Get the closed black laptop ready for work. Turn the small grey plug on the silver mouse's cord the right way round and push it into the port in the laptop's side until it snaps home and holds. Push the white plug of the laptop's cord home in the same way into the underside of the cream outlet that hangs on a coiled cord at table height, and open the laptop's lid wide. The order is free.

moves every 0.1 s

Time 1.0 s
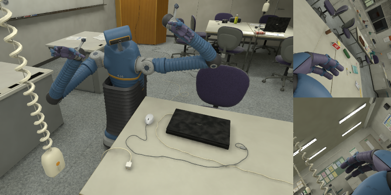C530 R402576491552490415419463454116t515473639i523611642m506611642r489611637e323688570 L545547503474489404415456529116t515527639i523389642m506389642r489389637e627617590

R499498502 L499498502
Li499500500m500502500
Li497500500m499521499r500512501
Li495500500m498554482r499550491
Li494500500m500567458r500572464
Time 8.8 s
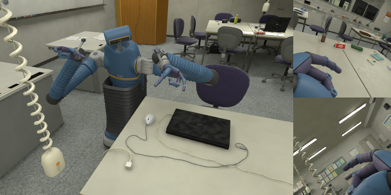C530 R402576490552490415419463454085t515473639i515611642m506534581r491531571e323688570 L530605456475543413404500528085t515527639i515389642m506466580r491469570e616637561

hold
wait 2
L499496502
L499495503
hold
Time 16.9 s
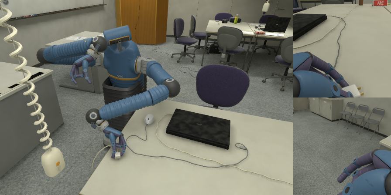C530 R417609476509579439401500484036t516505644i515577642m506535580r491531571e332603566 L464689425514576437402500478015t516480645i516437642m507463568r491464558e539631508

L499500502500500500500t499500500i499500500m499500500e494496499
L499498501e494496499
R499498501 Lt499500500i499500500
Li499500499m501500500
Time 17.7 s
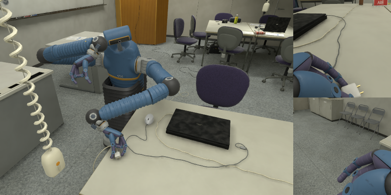C530 R417608476509579439401500484036t516505644i515577642m506535580r491531571e332602566 L464689425514577437402500478026t516487645i514430642m507464569r491465560e539629508

Li501492500m500504506r500504508
Lt499505499i501496500m500503506r500502506
Lt500499499m500502505
Lt500496500i500501500r500500503
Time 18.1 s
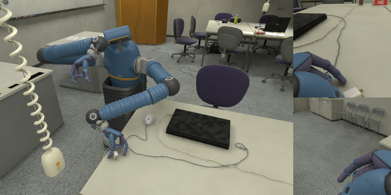C530 R417608476509579439401500484036t516505644i515577642m506535580r491531571e332602566 L464689425514577437402500478040t515499643i515421642m506467576r491469569e539629508

Lm500500503
Lm500500503
hold
Lm500500503
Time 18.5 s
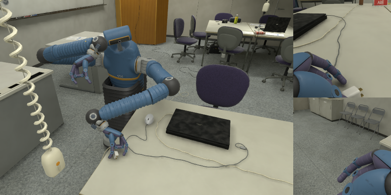C530 R417608476509579439401500484036t516505644i515577642m506535580r491531571e332602566 L464689425514577437402500478037t516496643i515422642m506466578r491469571e539629508

hold
Lm500500502
Lt499500500
hold
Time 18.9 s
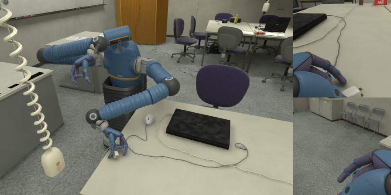C530 R417608476509579439401500484036t516505644i515577642m506535580r491531571e332602566 L464689425514577437402500478037t516495643i515422642m506466579r491469571e539629508

hold
L500496502t498499500
L500492504t499499500e497494500
L500484507e496481502
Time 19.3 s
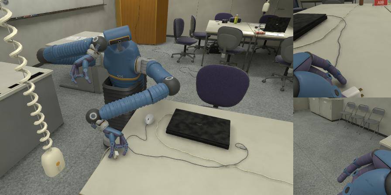C530 R417609476509579439401500484036t516505644i515577642m506535580r491531571e332603566 L464688425514577437402500478037t515496643i515422642m506466579r491469571e539627508

L500474510e494468504
L502466511499501500500e498466507
L506467512499502500500
L513462508498506500500
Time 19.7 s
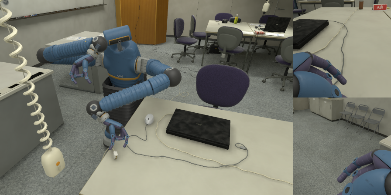C530 R417608476509579439401500484036t516505644i515577642m506535580r491531571e332602566 L465676430513576436402500480036t515495643i515422642m506466579r491469571e541614512

L522460504497510501500
L529456502495513501500
L531454501494515501500
L528453500494515501500
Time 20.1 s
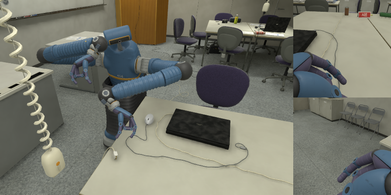C530 R418609476509579439401500484036t516505644i515577642m506535580r491531571e332602566 L474661430502572431400498495036t515495643i515422642m506466579r491469571e560607520

L524453498494514501500e537492523
L516452495494513500500e527490520
L505451490495511500500e514490513
L497448487496510501500e505491507
